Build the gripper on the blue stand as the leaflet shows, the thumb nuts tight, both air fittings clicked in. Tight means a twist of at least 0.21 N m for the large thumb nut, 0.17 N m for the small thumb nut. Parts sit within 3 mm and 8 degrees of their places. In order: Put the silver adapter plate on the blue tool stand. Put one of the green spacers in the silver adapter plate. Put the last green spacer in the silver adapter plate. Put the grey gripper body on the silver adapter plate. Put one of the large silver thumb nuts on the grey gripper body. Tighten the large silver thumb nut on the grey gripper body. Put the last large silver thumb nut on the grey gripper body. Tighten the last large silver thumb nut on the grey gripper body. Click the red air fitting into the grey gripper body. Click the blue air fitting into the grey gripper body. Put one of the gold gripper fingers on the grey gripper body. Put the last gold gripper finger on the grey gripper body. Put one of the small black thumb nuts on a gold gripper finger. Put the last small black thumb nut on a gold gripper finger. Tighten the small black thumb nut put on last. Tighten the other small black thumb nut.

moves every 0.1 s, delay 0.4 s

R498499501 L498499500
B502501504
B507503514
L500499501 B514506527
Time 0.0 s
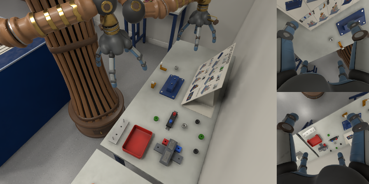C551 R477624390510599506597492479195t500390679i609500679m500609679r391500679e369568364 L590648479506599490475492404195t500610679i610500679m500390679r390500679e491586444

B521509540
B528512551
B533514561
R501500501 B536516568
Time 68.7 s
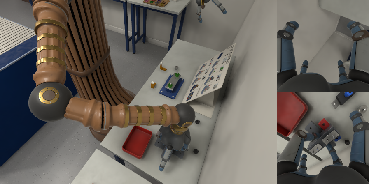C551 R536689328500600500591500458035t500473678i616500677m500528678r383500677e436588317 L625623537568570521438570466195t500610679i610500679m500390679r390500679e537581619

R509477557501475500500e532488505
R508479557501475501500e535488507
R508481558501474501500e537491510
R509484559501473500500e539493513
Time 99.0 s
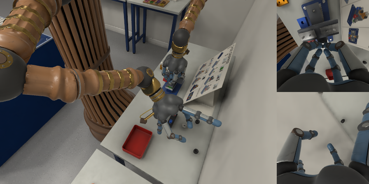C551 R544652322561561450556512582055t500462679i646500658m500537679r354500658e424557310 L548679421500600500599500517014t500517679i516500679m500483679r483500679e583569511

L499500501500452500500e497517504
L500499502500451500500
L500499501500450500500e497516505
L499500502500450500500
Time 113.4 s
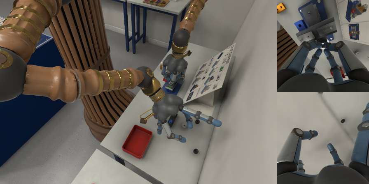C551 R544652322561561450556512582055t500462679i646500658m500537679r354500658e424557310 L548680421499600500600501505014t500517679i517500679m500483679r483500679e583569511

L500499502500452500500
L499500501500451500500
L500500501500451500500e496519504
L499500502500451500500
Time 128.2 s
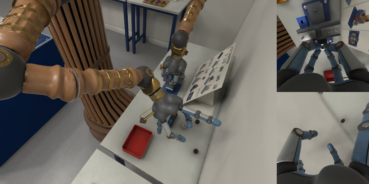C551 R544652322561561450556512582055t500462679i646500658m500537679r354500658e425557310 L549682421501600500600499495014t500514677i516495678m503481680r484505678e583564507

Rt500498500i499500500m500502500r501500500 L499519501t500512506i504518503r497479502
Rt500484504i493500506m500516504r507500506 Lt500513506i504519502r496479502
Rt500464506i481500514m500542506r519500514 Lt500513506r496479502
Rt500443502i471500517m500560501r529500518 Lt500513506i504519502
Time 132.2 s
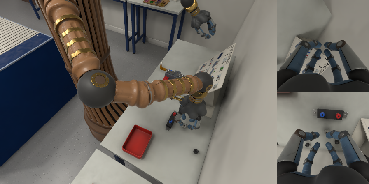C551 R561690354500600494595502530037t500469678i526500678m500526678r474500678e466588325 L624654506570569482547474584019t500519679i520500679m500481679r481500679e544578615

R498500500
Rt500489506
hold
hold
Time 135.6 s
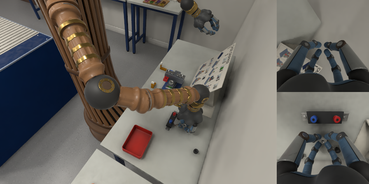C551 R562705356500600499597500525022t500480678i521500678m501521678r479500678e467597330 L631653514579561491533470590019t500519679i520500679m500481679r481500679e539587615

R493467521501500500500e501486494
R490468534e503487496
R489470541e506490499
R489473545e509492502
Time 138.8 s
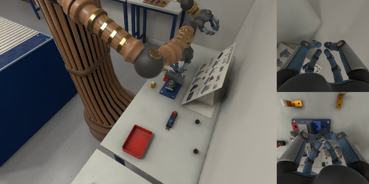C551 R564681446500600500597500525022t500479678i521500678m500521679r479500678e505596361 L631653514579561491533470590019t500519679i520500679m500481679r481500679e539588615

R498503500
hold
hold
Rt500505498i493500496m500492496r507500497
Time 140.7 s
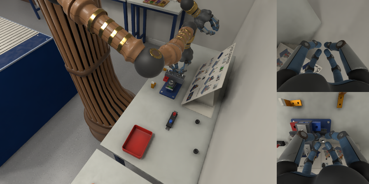C551 R564682446500600500597500525029t500475678i524499678m500524678r475500678e505595361 L631653514579561491533470590019t500519679i520500679m500481679r481500679e539588615

hold
Rr501500500
hold
R499499499500489500500t500504500i495500500m500496500r505500500
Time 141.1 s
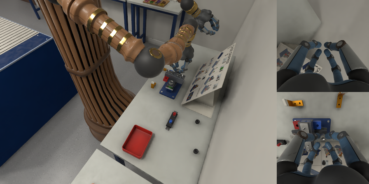C551 R564679446500600500597500525030t500475678i525500679m500525678r474500679e505594360 L631653514579561491533470590019t500519679i520500679m500481679r481500679e539588615

R499499499500469500500e506487500
R498499500500455500500t500504501i495500500r505500500
R499499500500451500500t500504501i495500500m500496501r505500500e508482501
R498500500500451500500t500504500m500496501r505500500
R499499499500451500500t500502499i498500499m500499500r502500499e507484502
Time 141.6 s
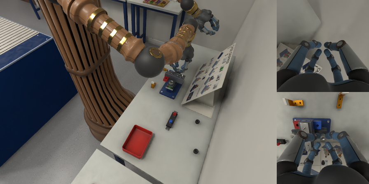C551 R564679446500600500593500538027t500477679i523500679m500523678r476500679e506592360 L631653514579561491533470590019t500519679i520500679m500481679r481500679e539588615

R498499500500452500500t500502499i498500499m500497499r502500499
R499498499500453500500t500501500i499500500r501500500e506486502
R499499499501453500500
R499499499501453500500e505486502
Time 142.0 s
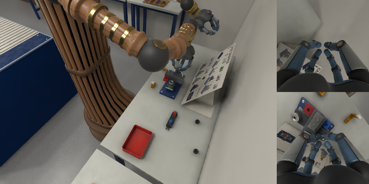C551 R564679446500600500543501590018t500482679i518500679m500519680r482500679e509584360 L631653514579561491533470590019t500519679i520500679m500481679r481500679e539588615

R498499499500453500500
R499499500500452500500
R498500500500452500500e505490504
R499499499500453500500
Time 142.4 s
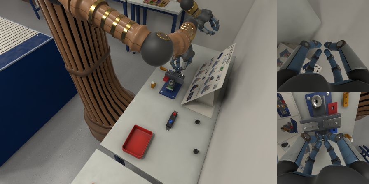C551 R564679446500600500473500596014t500483679i517500679m500517679r483500679e511578361 L631653514579561491533470590019t500519679i520500679m500481679r481500679e539588615

R499498500500453500500e504490503
R498499500501453500500
R498499499501453500500e504492504
R498499499500453500500
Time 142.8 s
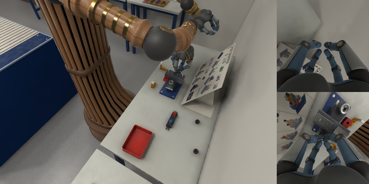C551 R564679446500600500416500554014t500483679i517500679m500517678r483500679e513573362 L631653514579561491533470590019t500519679i520500679m500481679r481500679e539588615

R499499499500452499500e504491504
R499499500500452500500e505486505
R499500500500456500500e509478511
R499504499500473500500
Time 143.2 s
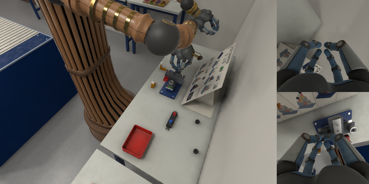C551 R564679446499600500401499486014t500483679i517500679m500517678r483500679e514569363 L631653514579561491533470590019t500519679i520500679m500481679r481500679e539588615

R499508499501494500500
R498507499501519500500
R499505498500539500500
R499505498499548500500m499500500r497499502
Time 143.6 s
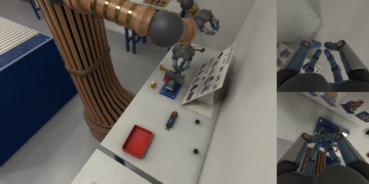C551 R564679446500600499428499431014t500483679i517500679m500517678r483500679e516563365 L631653514579561491533470590019t500519679i520500679m500481679r481500679e539588615

R499505498499549500500r496499503
R498505498499549499500e497513498
R498505498499549499500i500501500r495498503e498513500
R498505498500549500500m500499500e498513500
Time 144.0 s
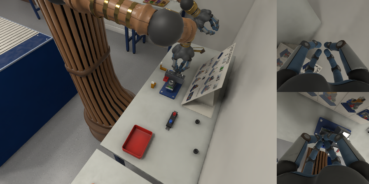C551 R564680446499600501411500455014t500483679i517499679m501517679r486501677e516566364 L631653514579561491533470590019t500519679i520500679m500481679r481500679e539588615

R498505498500549500500r494497504e498514501
R498505499499549500500r493497504e497515500
R498505499499549500500i499501499e498515502
R498505499500549501500r492497505e498515502
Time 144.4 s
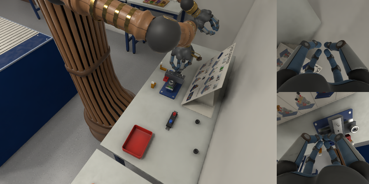C551 R564680446500600500403500525015t500483679i517500679m500517679r486501677e514570363 L631653514579561491533470590019t500519679i520500679m500481679r481500679e539588615

R499505499500549501500r491497505e497516501
R498505498500549500500r490498505e496517500
R498505499499549500500r489498506e496517501
R498505499499549501500r488498506e496518502
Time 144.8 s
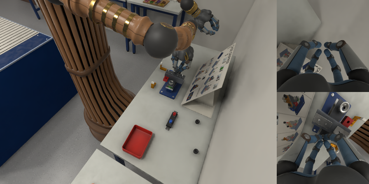C551 R564680446500600500444500583014t500483679i517500679m500517679r486500677e512575362 L631653514579561491533470590019t500519679i520500679m500481679r481500679e539588615

R498505499500549501500r487498506e496518502
R498505499500549500500i498501500r486499507e495518501
R498505499500549500500e495517501
R498505499500550501500r485499507e494519502
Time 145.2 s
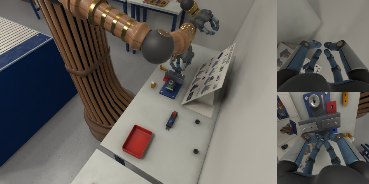C551 R564680446500600500513500599014t500483679i518500679m500517679r487499677e510581361 L631653514579561491533470590019t500519679i520500679m500481679r481500679e539588615

R498505499500551501500r484500507e493521502
R498506498500551500500e493522502
R498506498500551500500i501499500r484500507e492522502
R498505499501551500500r483500508e492522503
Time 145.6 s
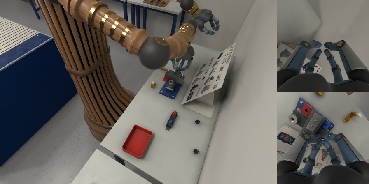C551 R564680446501600500576500566014t500483679i517500679m500517679r486499677e508587361 L631653514579561491533470590019t500519679i520500679m500481679r481500679e539588615

R498506499501551500500r483500508e491523504
R498506499500552501500r483501508e491524505
R497506499500552501500e490525505
R498506499500551500500r483500507e489525505
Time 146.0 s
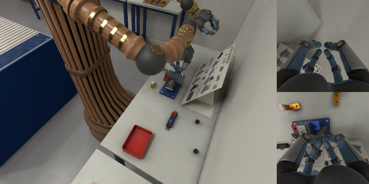C551 R564680446500600500600500496014t500483679i516500679m500517679r485499678e505594361 L631653514579561491533470590019t500519679i520500679m500481679r481500679e539588615

R498506499500551499500r483500507e488525505
R497507498500551499500r483500507e488526506
R497507499501538499500e490521505
R497506499501518499500
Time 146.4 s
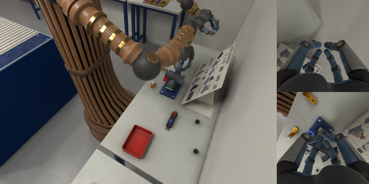C551 R564680446499600499570500428014t500483679i517500679m500517679r484500678e502603363 L631653514579561491533470590019t500519679i520500679m500481679r481500679e539588615

hold
Rr483499508
Rr482499508
R498506500500514500500
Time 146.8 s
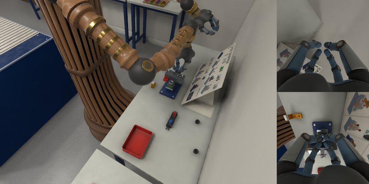C551 R564680446499600500516500401014t500483679i517500679m500517679r484501678e499610365 L631653514579561491533470590019t500519679i520500679m500481679r481500679e539588615

R498506500500536500500e492519509
R497504500500538499500e492518508
R497499499499520499500r483498508
R497497500500494500500
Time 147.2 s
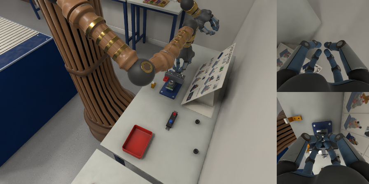C551 R564680446499600500507500400014t500483679i517500679m500517679r483501679e498611365 L631653514579561491533470590019t500519679i520500679m500481679r481500679e539588615

R497498500500469500500r485498506e507486495
R498499499500454499500r505500497
R498499499500450499500r513501494e511476493
R498499500500450500500r514501494
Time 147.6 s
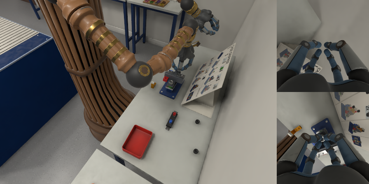C551 R564679446499600500480500402014t500483679i517500679m500517679r472500685e497615366 L631653514579561491533470590019t500519679i520500679m500481679r481500679e539588615

R499498499500450500500e511478496
R499499499501450501500r504500498
R499499499501450501500e509480497
R499500500500450500500
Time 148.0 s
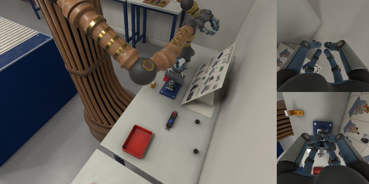C551 R564679446500600499550499414014t500483679i517500679m500517679r479500681e501605363 L631653514579561491533470590019t500519679i520500679m500481679r481500679e539587615

R499499499500451500500e509480499
R498499500501451500500
R499499499501450500500e508482500
R498499499500450500500
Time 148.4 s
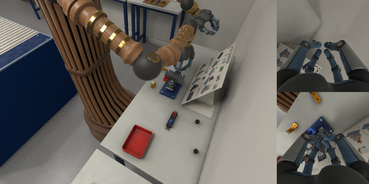C551 R564679446500600499596500472014t500483679i517500679m500517679r483500679e504596361 L631653514579561491533470590019t500519679i520500679m500481679r481500679e539588615

R499499499500451500500e508483502
R498499500500452500500
R499499500500452500500e507485503
R498499500500452500500
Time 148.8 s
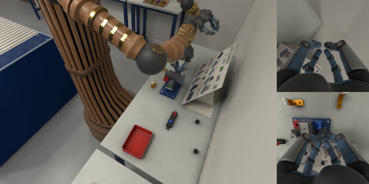C551 R564679446500600500589500545014t500483679i517500679m500517679r483500679e507588360 L631653514579561491533470590019t500519679i520500679m500481679r481500679e539588615

R499499499500452500500e506487503
R499499499500453500500
R499499499500453500500e506488504
R498499500500452500500
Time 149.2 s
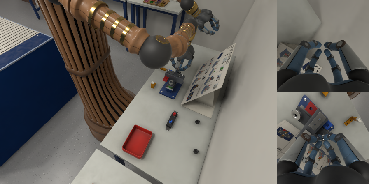C551 R564679446500600500536500593014t500483679i517500679m500517679r483500679e510582361 L631653514579561491533470590019t500519679i520500679m500481679r481500679e539587615

R498499500500452500500e505489504
R499499500500453500500
R499499499500453500500e505489504
R498500499500452500500
